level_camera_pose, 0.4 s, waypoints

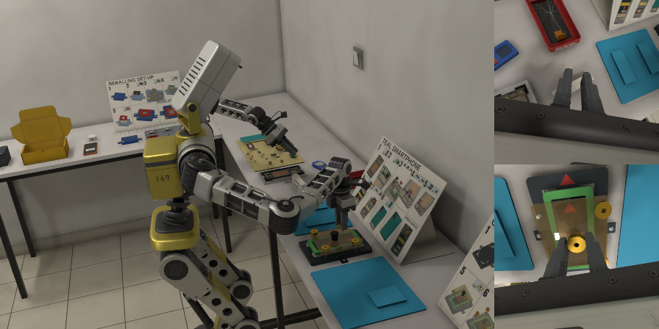R 217 957 1536, 0 100 0, 35 0 -94, 25. L 100 887 2002, 66 70 -27, -37 0 -93, 14. Base. Camera 1835, -4 42 91, 99 10 0
R554739634500600500535500406025 L525722750566570473463500407014 B500500500

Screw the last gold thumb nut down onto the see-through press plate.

R557744650500600501573500432019 L525722750566570473462500407014
